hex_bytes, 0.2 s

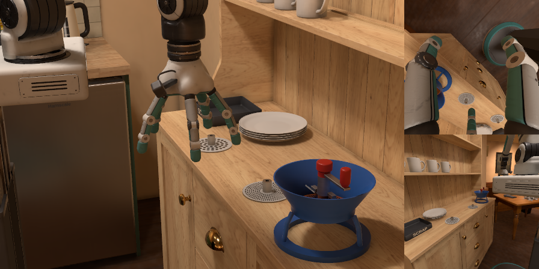R -39 417 1136, 0 100 0, -18 0 98, 158, tips 0 -90 147, 85 -28 147, 53 73 147, -53 73 147, -85 -28 147. Base. Camera 666, -1 34 94, 100 3 0

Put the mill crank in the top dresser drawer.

8017FC80180080080000080080080080080080080080080080080080080080080084C8CE801
